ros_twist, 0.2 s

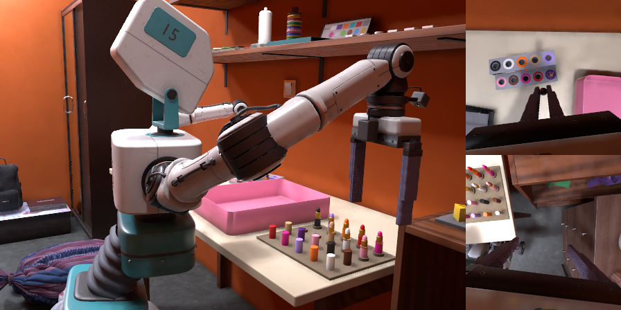R 389 -470 246, 0 0 -100, 0 -100 0, 128. L 525 533 123, 31 14 -94, 42 -91 1, 18. Base. Camera -87 -1075 463, 30 94 -17, 95 -30 2

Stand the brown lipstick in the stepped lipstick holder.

right_twist: {linear: {x: 0.000, y: 0.000, z: 0.000}, angular: {x: 0.00, y: 0.00, z: 0.00}}
right_gripper: {position: 0.128}
left_twist: {linear: {x: 0.003, y: 0.233, z: -0.041}, angular: {x: 0.00, y: 0.00, z: 0.00}}
left_gripper: {position: 0.000}
cmd_vel: {linear: {x: 0.000, y: 0.000}, angular: {z: 0.00}}
